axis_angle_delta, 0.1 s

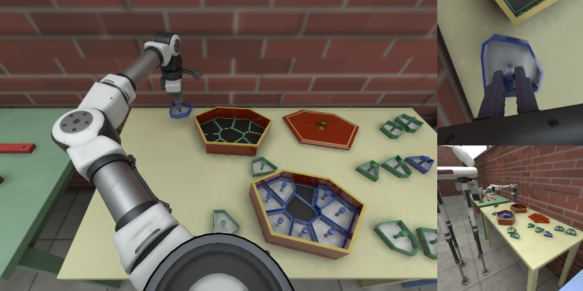R 850 152 110, 0 0 -100, -100 -9 0, 14. Base. Head 0 50. Camera 247 0 584, 65 0 -76, 0 -100 0

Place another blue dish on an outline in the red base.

position: -2.1 -2.2 2.8; rotation: 0.00 0.00 -1.00 2.5; gripper: 0.0
base: 0.0 0.0 0.0
